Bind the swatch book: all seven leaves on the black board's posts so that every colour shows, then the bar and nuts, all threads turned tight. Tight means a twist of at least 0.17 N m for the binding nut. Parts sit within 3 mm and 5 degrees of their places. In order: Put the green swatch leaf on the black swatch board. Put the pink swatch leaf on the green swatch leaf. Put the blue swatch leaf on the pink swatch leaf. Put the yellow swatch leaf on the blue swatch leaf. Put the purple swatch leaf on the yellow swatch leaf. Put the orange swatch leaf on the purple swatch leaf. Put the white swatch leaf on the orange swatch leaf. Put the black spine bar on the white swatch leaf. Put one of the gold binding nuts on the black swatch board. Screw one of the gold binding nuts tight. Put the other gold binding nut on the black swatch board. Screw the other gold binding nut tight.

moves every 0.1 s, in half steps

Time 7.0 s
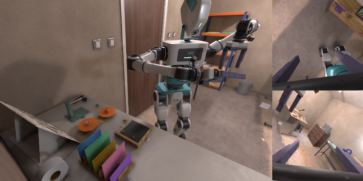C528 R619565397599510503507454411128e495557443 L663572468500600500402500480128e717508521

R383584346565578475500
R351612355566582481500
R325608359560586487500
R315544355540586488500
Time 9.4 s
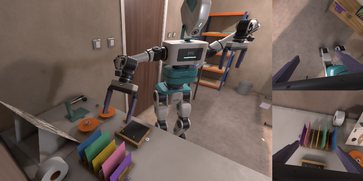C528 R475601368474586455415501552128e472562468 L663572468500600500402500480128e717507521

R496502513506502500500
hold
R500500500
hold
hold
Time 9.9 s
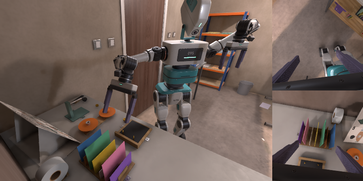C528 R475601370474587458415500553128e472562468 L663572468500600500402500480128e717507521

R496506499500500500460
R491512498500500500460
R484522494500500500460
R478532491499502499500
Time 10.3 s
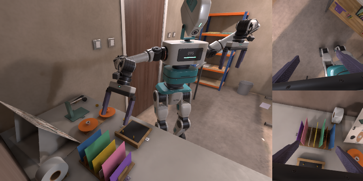C528 R472605369474587458415501553125e472563468 L663572468500600500402500480128e717507521

R474540490
R470544489499502499460
R471542490499502499460
R475536491499502499460
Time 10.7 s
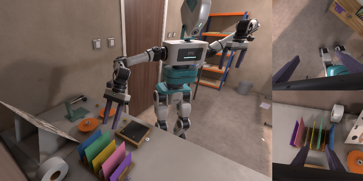C528 R466614367474587457416502555042e472564469 L663572468500600500402500480128e717507521

R483524495499502499467
R490516496
hold
hold
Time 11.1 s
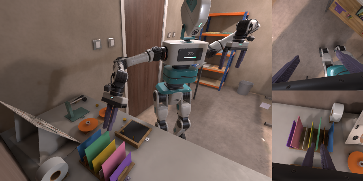C528 R464617366474587457417503555020e472565469 L663572468500600500402500480128e717507521

hold
hold
R499504499
R497510494
R494518492
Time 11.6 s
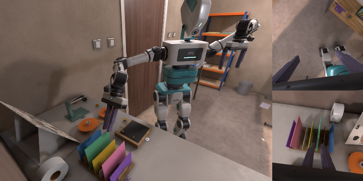C528 R464618365474587457417503555020e472566469 L663572468500600500402500480128e717507521

R492524490
R494526489499500499500
R494524489
R495518490
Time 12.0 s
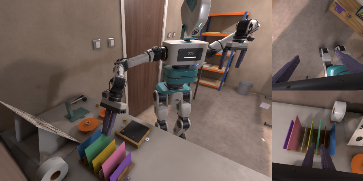C528 R462624363475587457417504555020e473567467 L663572468500600500402500480128e717507521

R497512494
hold
R499502499
R499500499500500500481
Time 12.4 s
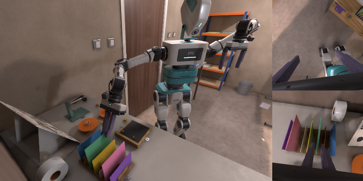C528 R462625362475587457417503555020e474568467 L663572468500600500402500480128e717507521

hold
hold
hold
hold
hold
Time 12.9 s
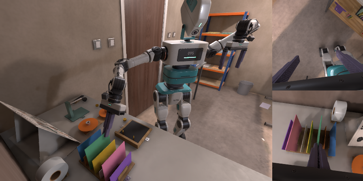C528 R461625362475587457417503555002e474568466 L663572468500600500402500480128e717507521

R504492504
R509484508500500503500
R514474515500498506500
R518466522500496508500
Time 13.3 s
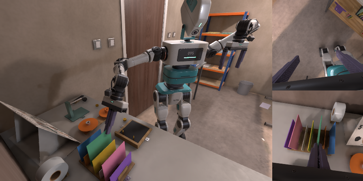C528 R464621365472586457416501555002e473567468 L663572468500600500402500480128e717507521

R521460530498490514500
R526462537494484524500
R526470543489476533500
R528480544486470539500
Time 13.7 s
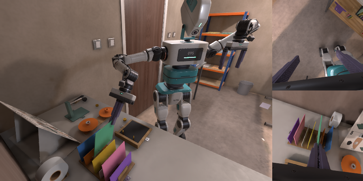C528 R469613373462576447411486543002e467562477 L663572468500600500402500480128e717507521

R526486545487466542500
R526492545489464542500
R525498547491464543500
R525504547491464543500
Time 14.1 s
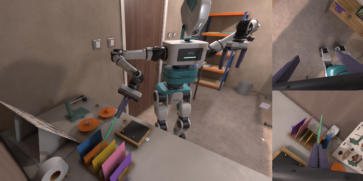C528 R475612383457557430411458521002e463554489 L663572468500600500402500480128e717507521

R525510547491464543500
R526514545494464543500
R528520547494462543500
R528524547497462543500
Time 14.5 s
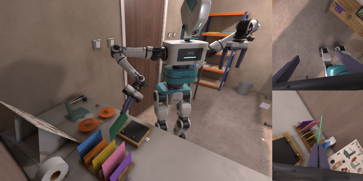C528 R481616394464539416427432500002e462548495 L663572468500600500402500480128e717507521

R529528545497462543500
R529532545497462543500
R529536545497460543500
R529538545498462541500
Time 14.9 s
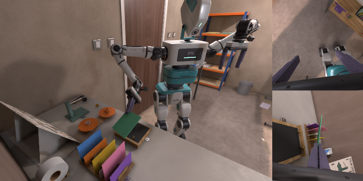C528 R487623404479528406455412484002e462547496 L663572468500600500402500480128e717507521

R529540542499464540500
R525540538499468537500
R519538530499474528500
R514532521500482518500
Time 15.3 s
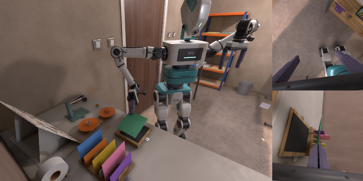C528 R492632412494524403482404478002e462550494 L663572468500600500402500480128e717507521

R506520511500492508500
R502512504500498503500
hold
hold
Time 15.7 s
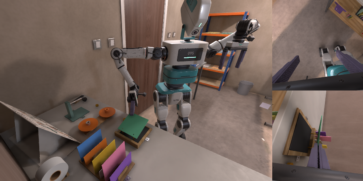C528 R493634413495524403484404477002e462552493 L663572468500600500402500480128e717507521

hold
R501502499
R501504499
R500508500
R500512500
